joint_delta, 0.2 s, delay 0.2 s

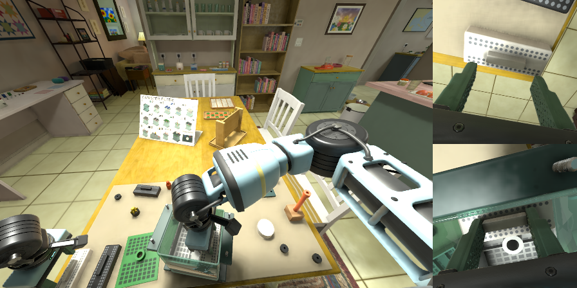R joints 112 7 -104 111 -90 86 27, 328 -5 148, -4 -18 -98, -97 23 0, 49. L joints 102 84 -110 129 -118 77 -40, 315 431 81, 0 20 -98, -100 0 0, 64. Torso joints 452. Base. Camera 173 -8 618, 78 -7 -62, -9 -100 0

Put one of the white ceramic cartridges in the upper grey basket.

R495498496496494497499490 B500500500
